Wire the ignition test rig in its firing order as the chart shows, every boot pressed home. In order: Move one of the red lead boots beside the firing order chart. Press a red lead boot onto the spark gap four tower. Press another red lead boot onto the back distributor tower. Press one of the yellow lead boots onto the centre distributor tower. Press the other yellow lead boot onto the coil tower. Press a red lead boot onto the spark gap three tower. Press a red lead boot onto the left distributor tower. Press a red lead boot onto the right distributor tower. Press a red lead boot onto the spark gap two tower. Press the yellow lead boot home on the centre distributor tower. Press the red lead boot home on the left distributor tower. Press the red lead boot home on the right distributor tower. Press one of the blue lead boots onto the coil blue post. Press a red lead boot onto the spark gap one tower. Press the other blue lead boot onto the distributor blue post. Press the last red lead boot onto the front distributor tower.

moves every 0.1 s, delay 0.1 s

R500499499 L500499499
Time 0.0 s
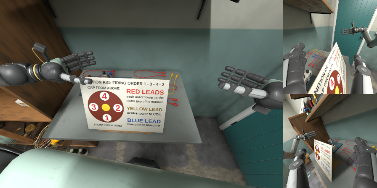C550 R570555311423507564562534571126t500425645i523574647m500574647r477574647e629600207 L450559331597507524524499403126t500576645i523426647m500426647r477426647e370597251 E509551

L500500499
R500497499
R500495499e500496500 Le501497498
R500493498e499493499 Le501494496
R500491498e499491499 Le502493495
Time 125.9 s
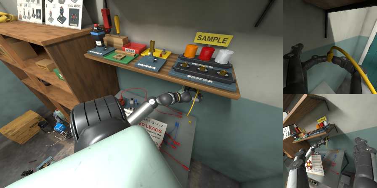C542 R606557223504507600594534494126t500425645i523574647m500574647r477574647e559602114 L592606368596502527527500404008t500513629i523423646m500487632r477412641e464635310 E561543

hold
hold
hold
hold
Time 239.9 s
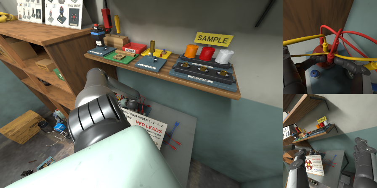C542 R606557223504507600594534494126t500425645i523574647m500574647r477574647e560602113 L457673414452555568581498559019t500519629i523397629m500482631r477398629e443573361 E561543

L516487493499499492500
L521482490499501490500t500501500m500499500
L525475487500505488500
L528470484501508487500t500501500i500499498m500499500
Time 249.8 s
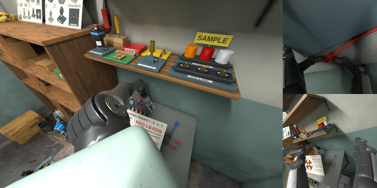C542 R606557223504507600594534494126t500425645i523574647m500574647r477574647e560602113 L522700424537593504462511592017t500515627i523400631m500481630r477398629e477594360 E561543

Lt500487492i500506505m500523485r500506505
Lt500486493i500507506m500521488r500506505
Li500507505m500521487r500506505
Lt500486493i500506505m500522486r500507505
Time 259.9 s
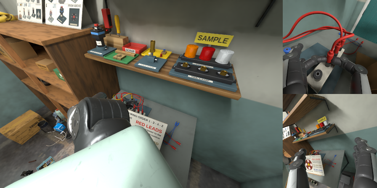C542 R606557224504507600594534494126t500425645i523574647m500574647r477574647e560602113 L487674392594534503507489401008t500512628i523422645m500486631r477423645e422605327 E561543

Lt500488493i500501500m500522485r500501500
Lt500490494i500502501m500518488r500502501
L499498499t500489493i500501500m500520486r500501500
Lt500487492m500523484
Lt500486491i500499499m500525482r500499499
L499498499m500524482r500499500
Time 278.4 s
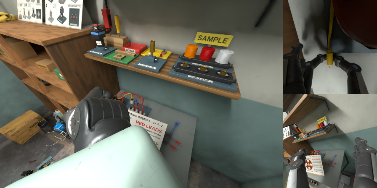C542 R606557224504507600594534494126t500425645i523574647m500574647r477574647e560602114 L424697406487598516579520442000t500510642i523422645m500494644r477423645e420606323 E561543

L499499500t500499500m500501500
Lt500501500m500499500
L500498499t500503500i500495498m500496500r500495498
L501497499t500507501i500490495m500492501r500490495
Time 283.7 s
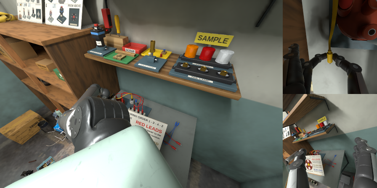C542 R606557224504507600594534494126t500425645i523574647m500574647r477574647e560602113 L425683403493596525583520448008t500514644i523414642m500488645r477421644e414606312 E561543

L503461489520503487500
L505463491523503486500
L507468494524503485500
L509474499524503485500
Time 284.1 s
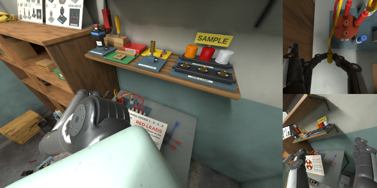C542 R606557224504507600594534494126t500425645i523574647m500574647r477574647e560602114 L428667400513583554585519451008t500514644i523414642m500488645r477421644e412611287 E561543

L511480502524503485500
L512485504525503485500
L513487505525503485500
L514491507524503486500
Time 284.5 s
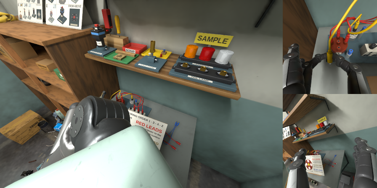C542 R606557224504507600594534494126t500425645i523574647m500574647r477574647e560602114 L433659402531555578587517454008t500514644i523414642m500488645r477421644e421619272 E561543

L517497509523503486500
L518504513521503487500
L519510516518502489500
L517511515514502491500
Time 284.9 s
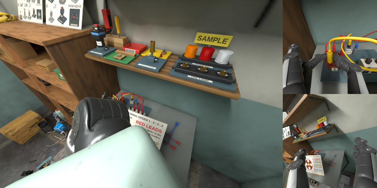C542 R606557224504507600594534494126t500425645i523574647m500574647r477574647e560602114 L440659407541522588588515455008t500514644i523414642m500488645r477421644e432627273 E561543

L512509510510501494500
L506504505506500497500
L502502501502500498500
hold
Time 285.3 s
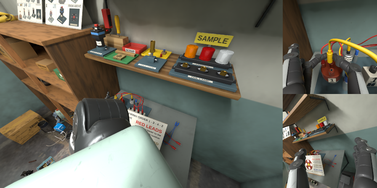C542 R606557224504507600594534494126t500425645i523574647m500574647r477574647e560602114 L444661410543510590589514456007t500514644i523414642m500488645r477421644e436630277 E561543

hold
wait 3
L499500500
hold
L500500500
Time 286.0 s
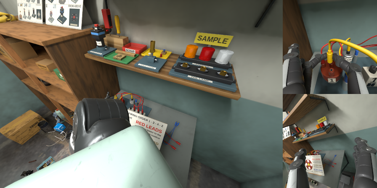C542 R606557224504507600594534494126t500425645i523574647m500574647r477574647e560602114 L444662410543510590589514456007t500514644i523414642m500488645r477421644e436630277 E561543

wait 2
L493500496
L485499491501500499500
L475498484502500498500
L468499478502500497500
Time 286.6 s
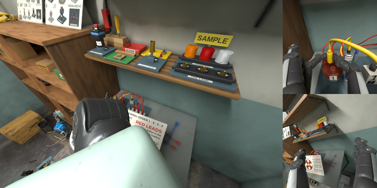C542 R606557224504507600594534494126t500425645i523574647m500574647r477574647e560602114 L440661408543509590589514456007t500514644i523414642m500488645r477421644e433628275 E561543

L463502473500500498500
L464506472497500500500
L467510473495500502500
L474512476494501503500
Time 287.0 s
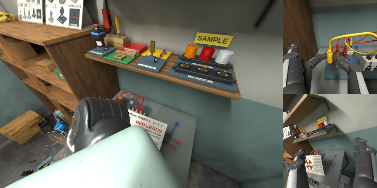C542 R606557224504507600594534494126t500425645i523574647m500574647r477574647e560602114 L425663397543510590589511456007t500514644i523414642m500488645r477421644e427623269 E561543

L489512488
L506510502501500500500
L521508515505500498500
L529505522506500497500
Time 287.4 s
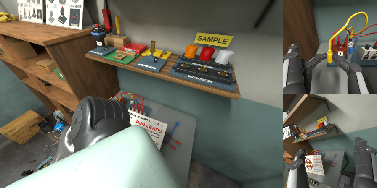C542 R606557224504507600594534494126t500425645i523574647m500574647r477574647e560602114 L423668393543513589589512455007t500514644i523414642m500488646r477421644e427623271 E561543

L531501525505500497500
L529497523503500498500
L526494521
L524493518
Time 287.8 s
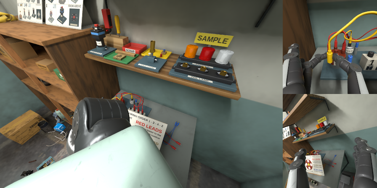C542 R606557224504507600594534494126t500425645i523574647m500574647r477574647e560602114 L435668403544506590589511456007t500514644i523414642m500488646r477421644e433628276 E561543

L518495514
L511496509
L504498504
hold
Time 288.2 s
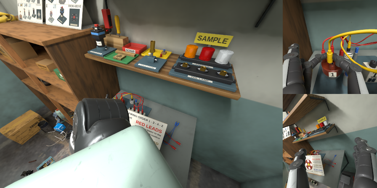C542 R606557224504507600594534494126t500425645i523574647m500574647r477574647e560602114 L442666409544506590589511456007t500514644i523414642m500488646r477421644e435630278 E561543

hold
L500500500
hold
L503500503
L505500507501499499500
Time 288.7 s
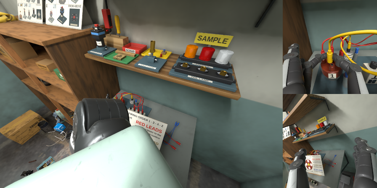C542 R606557224504507600594534494126t500425645i523574647m500574647r477574647e560602114 L442666409544506590589511456007t500514644i523414642m500488646r477421644e436630279 E561543

L508500511
L511501513501499499500
L510502514501499499500
L508502512
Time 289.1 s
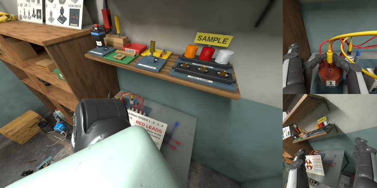C542 R606557224504507600594534494126t500425645i523574647m500574647r477574647e560602114 L446667415543503590590511457007t500514644i523414642m500488646r477421644e439631283 E561543

L505502509
L503501506
L501500503
hold
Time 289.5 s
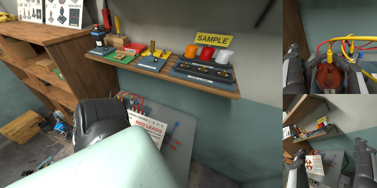C542 R606557224504507600594534494126t500425645i523574647m500574647r477574647e560602114 L448667417543503590590510457007t500514644i523414642m500488646r477421644e439632286 E561543

hold
L499502498
L499504497
L499505498499499500500
L500503500
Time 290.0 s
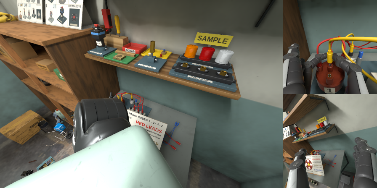C542 R606557224504507600594534494126t500425645i523574647m500574647r477574647e560602114 L448668417542503591590510458007t500514644i523414642m500488646r477421644e440632285 E561543

L501502502500500500500
L501504502
L500504502
L499505501
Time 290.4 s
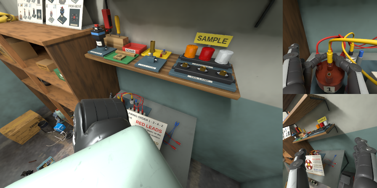C542 R606557224504507600594534494126t500425645i523574647m500574647r477574647e560602114 L448670417542504591590510458007t500514644i523414642m500488646r477421644e440632287 E561543

L499505501
L499506500
hold
hold
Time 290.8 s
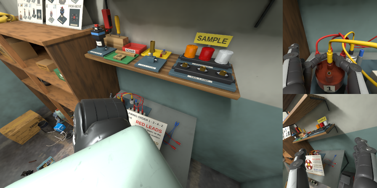C542 R606557224504507600594534494126t500425645i523574647m500574647r477574647e560602114 L448670417542503591590511458007t500514644i523414642m500488646r477421644e440632287 E561543

L500504501495500501500
L500504502492500502500
L500507502492500502500
L500511502494500501500
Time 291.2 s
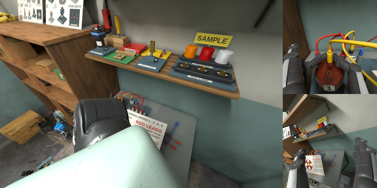C542 R606557224504507600594534494126t500425645i523574647m500574647r477574647e560602114 L448670418542509590590510458007t500514644i523414642m500488646r477421644e439632286 E561543

L500515502
L500517502497501500500
hold
hold
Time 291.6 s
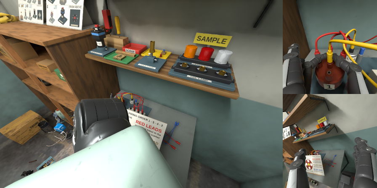C542 R606558224504507600594534494126t500425645i523574647m500574647r477574647e560602115 L448672419542512590590510457007t500514644i523414642m500489646r477421644e439632289 E561543

hold
L500512501
L500511501
L499507501499500499500
L499503500500500499500
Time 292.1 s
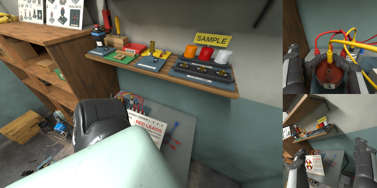C542 R606557224504507600594534494126t500425645i523574647m500574647r477574647e560602115 L448672419542512590590510457007t500514644i523414642m500488646r477421644e439632288 E561543

L500502500500500499500
L500501500501500499500
hold
hold
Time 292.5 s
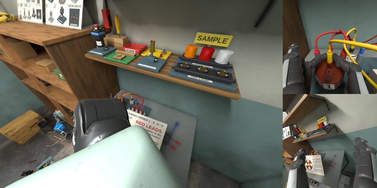C542 R606557224504507600594534494126t500425645i523574647m500574647r477574647e560602114 L448672417541510591590509458007t500514644i523414642m500488646r477421644e440632286 E561543

hold
L499499500
L499498500
hold
L500498500500501500500
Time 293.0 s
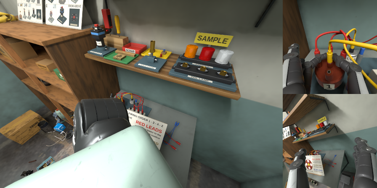C542 R606557224504507600594534494126t500425645i523574647m500574647r477574647e560602114 L448672417541510590590509458007t500514644i523414642m500488646r477421644e440632286 E561543

hold
hold
Lt500477488i500498499m500535478r500499500
Lt500488495i500493495m500521490r500489494
Lt500501500i500486490m500502499r500481489
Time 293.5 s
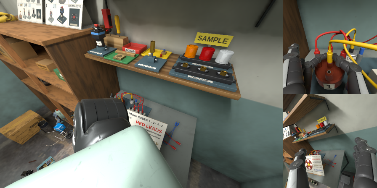C542 R606557224504507600594534494126t500425645i523574647m500574647r477574647e560602113 L448672417542510590590509457008t500514644i523413641m500488646r477420644e439632286 E561543

Lt500505501m500495501r500481487
Lt500505501i500489491m500494500
Lt500505501r500495495
L499499499m500494501r500497498
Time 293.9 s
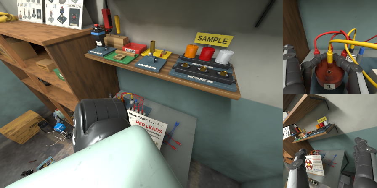C542 R606557224504507600594534494126t500425645i523574647m500574647r477574647e560602114 L448672417542510590590509457012t500516644i523402633m500487646r477403634e439632286 E561543

L498499496t500505502m500493502
L496498492t500505502i500496496r500496497
L494499488m500494502r500496496
L493499486t500499500m500502500
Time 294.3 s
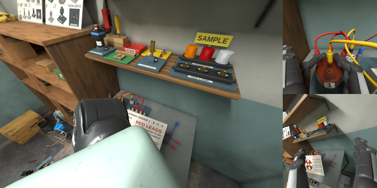C542 R606557224504507600594534494126t500425645i523574647m500574647r477574647e560602114 L447671415542510590590509457021t500520645i523401633m500481647r477400631e438631283 E561543

L493500486t500491497i500497498m500513496r500499499
L491500484t500497499i500496496m500503499r500497497
L488499477500501500500t500495498m500506498
L485499470499503500500t500492497i500501500m500510496r500499499
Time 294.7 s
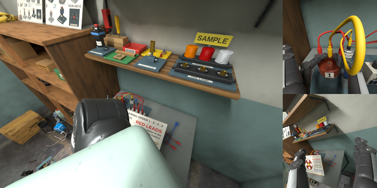C542 R606557224504507600594534494126t500425645i523574647m500574647r477574647e560602114 L444671409542510590590509457011t500516644i523400631m500487645r477401633e437630277 E561543

L483500467499507501500t500500501i500498498m500500501r500496497
L482501467498510501500t500495499i500501502m500507498r500498498
L483502467498511501500t500504502i500498498m500494503r500496496
L487502473498510501500i500499499m500495502
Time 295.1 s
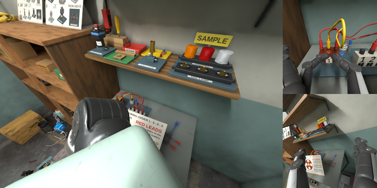C542 R606557224504507600594534494126t500425645i523574647m500574647r477574647e560602114 L437671395551513585585509447003t500512644i523399630m500492644r477400631e427624272 E561543

L490502481498508501500
L495501490499505501500t500502501
L498500496
L500500499
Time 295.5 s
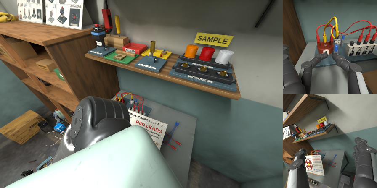C542 R606557224504507600594534494126t500425645i523574647m500574647r477574647e560602114 L434672387559515579579509439011t500516645i523398629m500486647r477398629e422620271 E561543

hold
hold
L506500505500502499500t500496500m500503500
L513501511500504497500t500494500m500505500
L520501518499506496500m500505500
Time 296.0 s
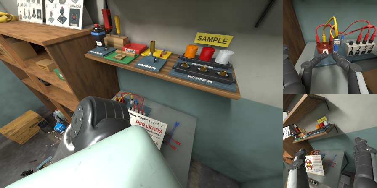C542 R606557224504507600594534494126t500425645i523574647m500574647r477574647e560602114 L436672388561515578578509438010t500515645i523398629m500487647r477398629e421620275 E561543

L526500523499508495500t500494500m500505500
L529499526499509495500t500494500m500505500
L528498525499509496500t500499499m500501499
L521490520499506497500t500492497i500501502m500512495r500502502
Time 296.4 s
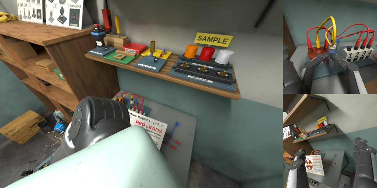C542 R606557224504507600594534494126t500425645i523574647m500574647r477574647e560602114 L447672398571511570570502429000t500508645i523398629m500492647r477398629e421620290 E561543

L514480515500504498500t500483491i500503503m500526485r500504504
L509472510500502499500t500474484i500506505m500537474r500506505
L505468509t500479488i500506505m500530481r500506505
L504467510t500474483i500506505m500538472r500506505
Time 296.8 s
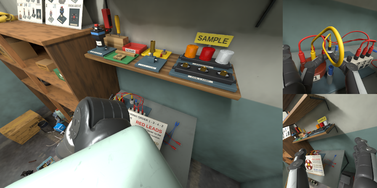C542 R606557224504507600594534494126t500425645i523574647m500574647r477574647e560602113 L453663404575509566566500425000t500506644i523402633m500495645r477402633e421619291 E561543

L505469513499500501500i500506505r500507505
L508473520497500503500i500507505
L511477527496500504500i500507505r500506504
L512480531496500505500t500475484i500506504r500507504
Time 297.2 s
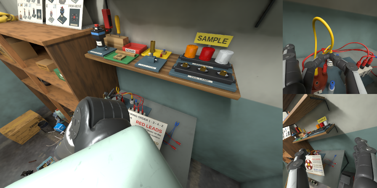C542 R606557224504507600594534494126t500425645i523574647m500574647r477574647e560602114 L456650411574513566566500425000t500506644i523409638m500495645r477410639e420619294 E561543

L512483533495500506500i500505503r500507504
L511489533496500505500
L511494535496500504500r500505502
L511498535497499504500i500502501r500504502
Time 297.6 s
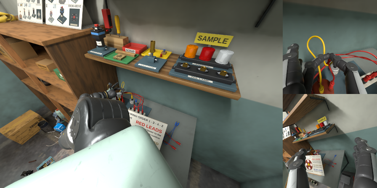C542 R606557224504507600594534494126t500425645i523574647m500574647r477574647e560602114 L461645425573523564566500425000t500506644i523415642m500495645r477416643e420615308 E561543

L511498534497499504500i500503501r500504502
L509499526r500504502
L505499517499500502500i500503501r500503501
L502500508i500504502
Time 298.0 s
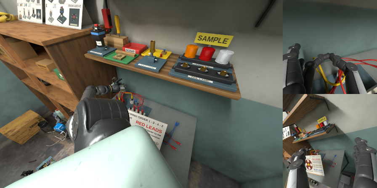C542 R606557223504507600594534494126t500425645i523574647m500574647r477574647e560602113 L465645438572528563566500425000t500506644i523418643m500495645r477421645e422611319 E561543

Li500504502
hold
hold
hold
